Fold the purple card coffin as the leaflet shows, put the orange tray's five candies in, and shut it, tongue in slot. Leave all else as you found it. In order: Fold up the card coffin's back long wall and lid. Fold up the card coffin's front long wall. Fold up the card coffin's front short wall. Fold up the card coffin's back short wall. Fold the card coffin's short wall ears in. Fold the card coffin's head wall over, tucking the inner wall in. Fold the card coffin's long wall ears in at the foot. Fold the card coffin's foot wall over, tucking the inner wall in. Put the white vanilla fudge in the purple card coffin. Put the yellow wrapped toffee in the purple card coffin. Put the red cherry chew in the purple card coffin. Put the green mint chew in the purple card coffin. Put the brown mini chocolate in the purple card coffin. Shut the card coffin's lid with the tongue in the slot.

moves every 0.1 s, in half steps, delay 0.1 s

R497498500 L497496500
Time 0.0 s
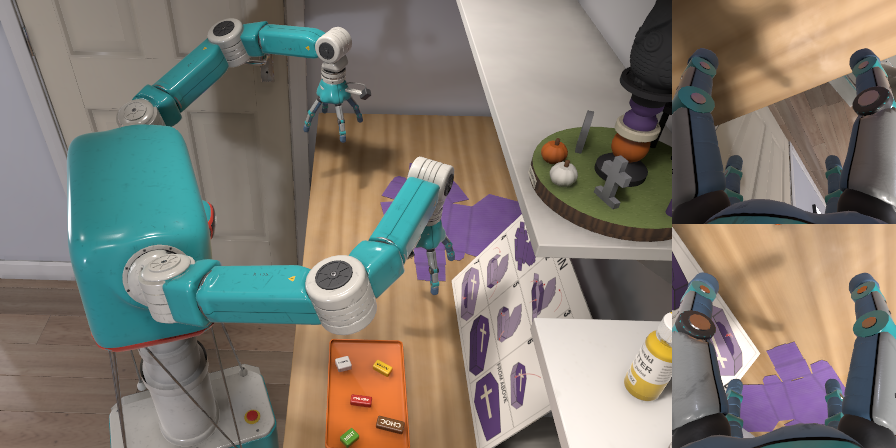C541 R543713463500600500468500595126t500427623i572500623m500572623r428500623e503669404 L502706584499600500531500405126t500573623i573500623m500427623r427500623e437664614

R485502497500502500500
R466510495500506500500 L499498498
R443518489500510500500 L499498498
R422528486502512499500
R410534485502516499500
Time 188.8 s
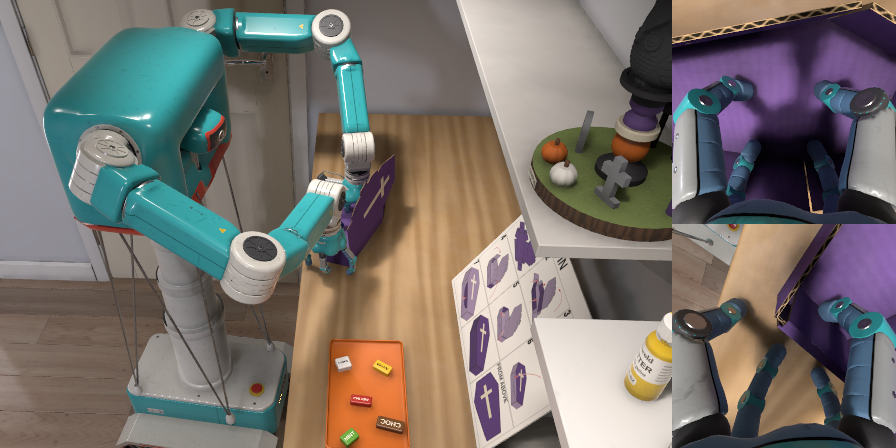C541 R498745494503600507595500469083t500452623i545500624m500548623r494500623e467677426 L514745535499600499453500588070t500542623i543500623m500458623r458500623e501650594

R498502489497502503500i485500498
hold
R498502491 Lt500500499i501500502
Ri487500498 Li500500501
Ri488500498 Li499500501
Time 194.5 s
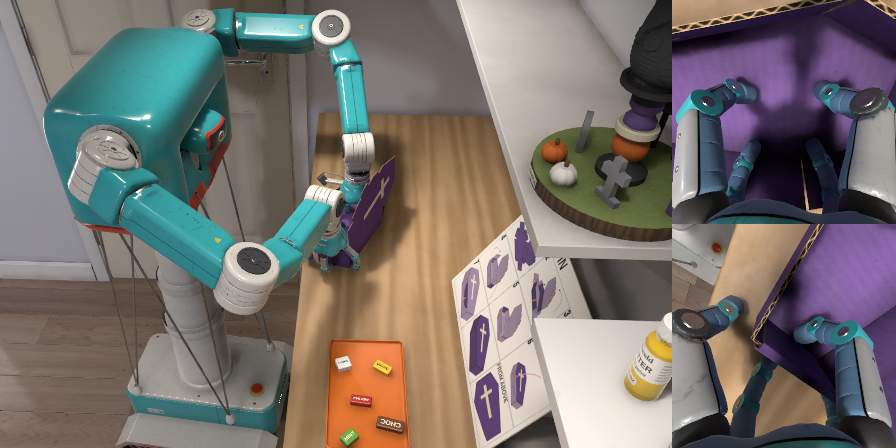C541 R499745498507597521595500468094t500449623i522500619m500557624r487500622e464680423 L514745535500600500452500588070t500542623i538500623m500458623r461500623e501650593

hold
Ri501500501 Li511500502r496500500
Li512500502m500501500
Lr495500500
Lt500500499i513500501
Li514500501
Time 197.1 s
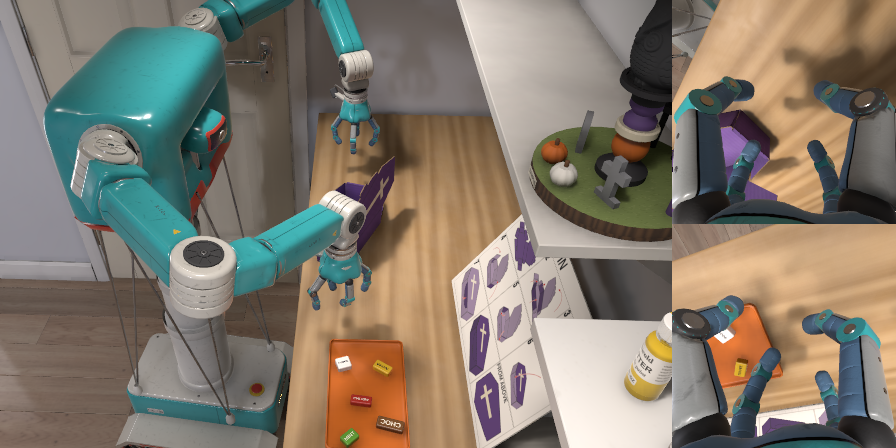C541 R503723452500600500589500545092t500449623i530500623m500555623r487500623e452657402 L515719583500600500513500599070t500542623i541500624m500458623r458500623e486629640

hold
R496498501
L497496500
R497496500
hold
hold
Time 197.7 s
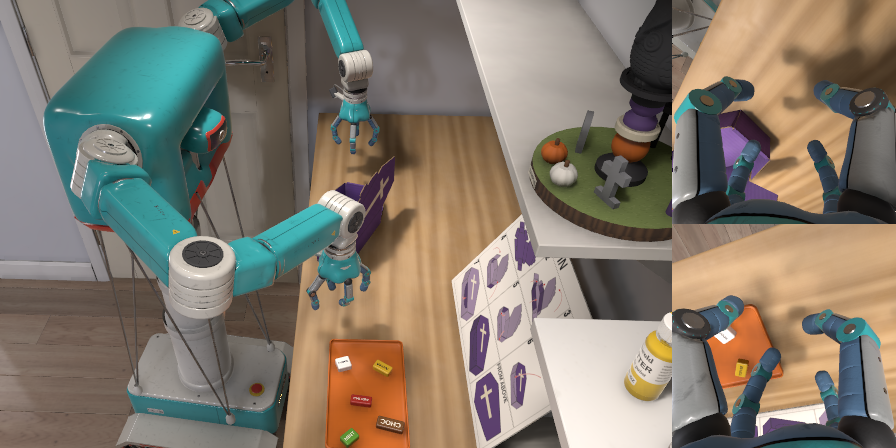C541 R503723452500600500589500545092t500449623i530500623m500555623r487500623e452657402 L515719583500600500513500599070t500542623i541500624m500458623r458500623e486629640

Ri501500501r499500501
Rt500496501i508500503m500504501r488500504
Rt500489502i523500504m500510501r468500506
Rt500482501i535500501m500515501r451500502
Rt500483499i534500497m500514499r452500496
Rt500489498i523500496
hold
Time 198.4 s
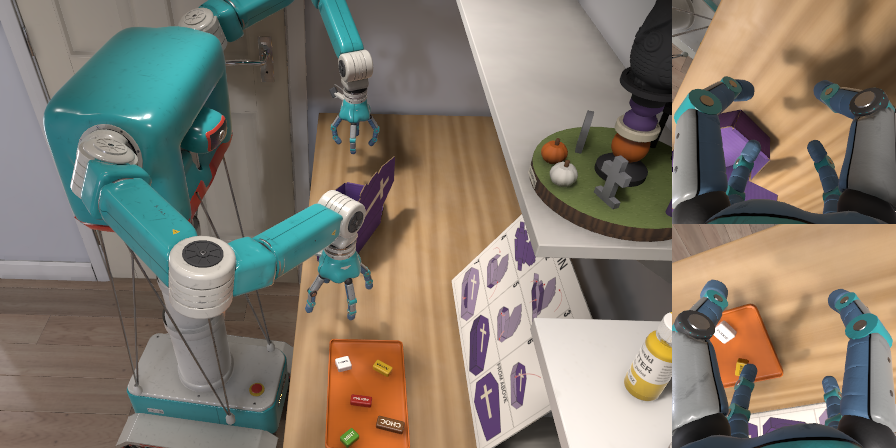C541 R503723452500600500589500545125t500431624i561500626m500569624r443500628e452657402 L515719583500600500513500599070t500542623i541500624m500458623r458500623e486629640

hold
hold
R500504476500504500500t500507500i495500500m500494500r505500500
R501508449500508500500t500513500i488500500m500488500r512500500
R503514418500514500500t500512500m500488500
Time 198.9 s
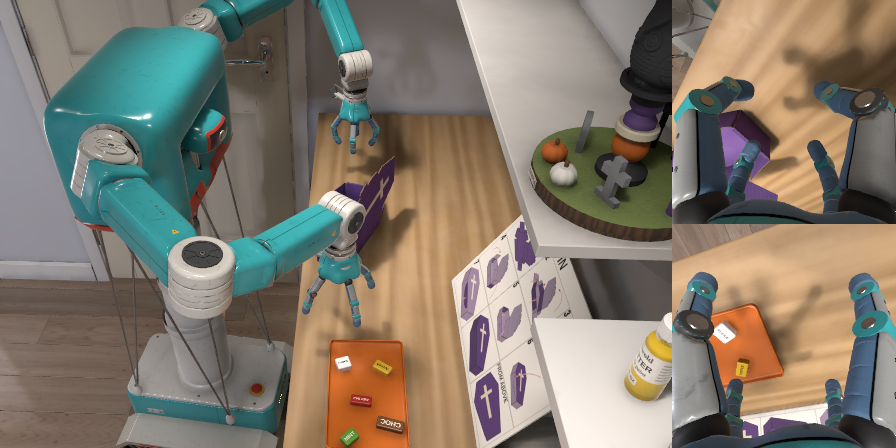C541 R503724450500600500590500544126t500428623i571500624m500571623r429500623e451657401 L515719583500600500513500599070t500542623i541500624m500458623r458500623e486629640

R505518403500516500500t500510499i490500499m500489499r510500499
R505516414500514500500t500506500i490500500m500489500r510500500
R502512438500512500500t500505500i489500500m500488500r511500500
R499504469t500504500i489500500m500488500r512500500
R499498490t500506500i489500500m500488500r511500500
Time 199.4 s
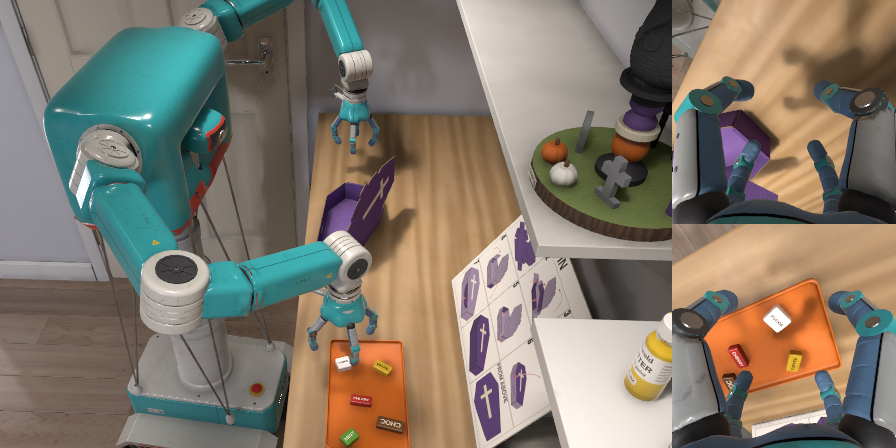C541 R505728429500600500595500532095t500444623i554500624m500552623r447500623e443658395 L515719583500600500513500599070t500542623i541500624m500458623r458500623e486629640

R499496498t500507500i489500500m500488500r511500500
Rt500509500i488500500m500488500r512500500
Rt500509500i488500500m500488500r512500500
Rt500509500i487500500m500488500r512500500
Rt500512500i488500500m500490500r512500500
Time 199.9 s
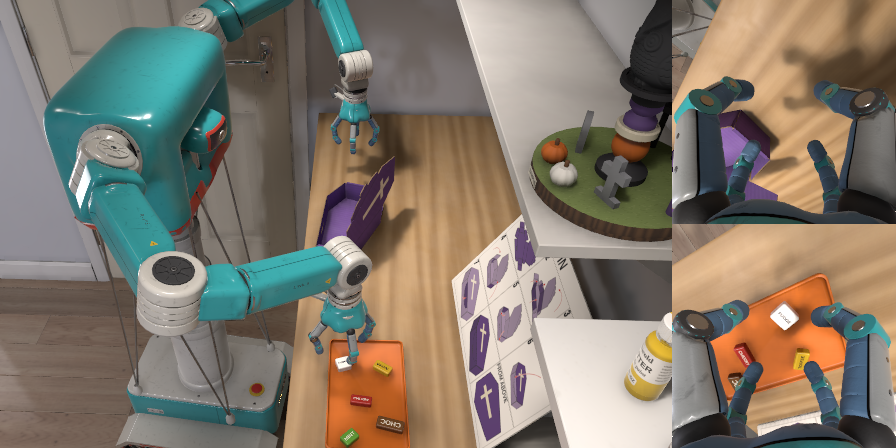C541 R505729427500600500595500532066t500455623i537500624m500535623r463500624e442658395 L515719583500600500513500599070t500542623i541500624m500458623r458500623e486629640

Rt500512500i494500500m500495500r506500500
Rt500512500i495500500m500496500r505500500
Rt500503499i493500498m500494498r507500498
Rt500511496i480500492m500481492r519500492
Rt500505500i498500500m500498500r502500500
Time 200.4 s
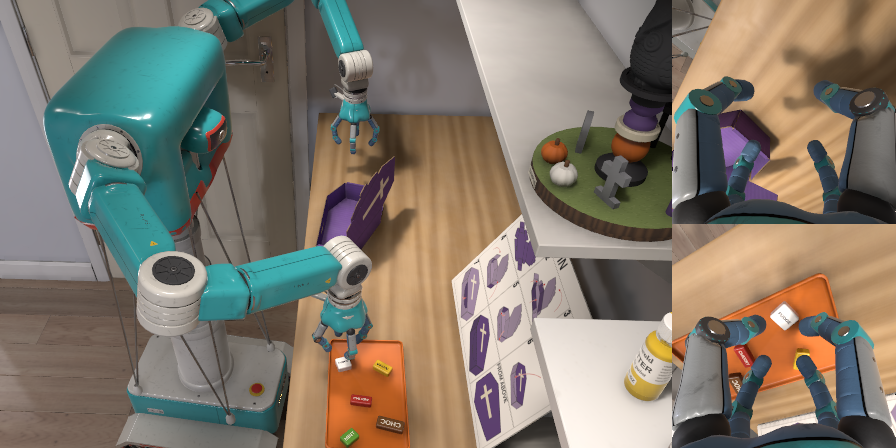C541 R505729427500600500595500532040t500471623i525500623m500525623r475500623e442658395 L515719583500600500513500599070t500542623i541500624m500458623r458500623e486629640

R498508501t500502501i503500502e500498500
R498522501500502500500t500501502
R497538500500504500500t500501500i499500500m500499500r501500500
R496552498t500501500i501500500m500501500r499500500
R497548500500502500500t500501500
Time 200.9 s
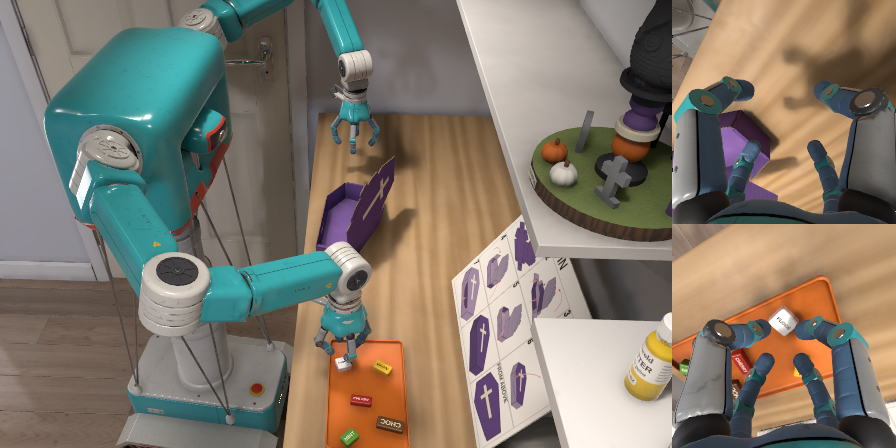C541 R505734427500600500595500531032t500476623i522500623m500521623r478500623e443660396 L515719583500600500513500599070t500542623i541500624m500458623r458500623e486629640

R497536500m500502501
R498524501
R498516501
R499508498
hold
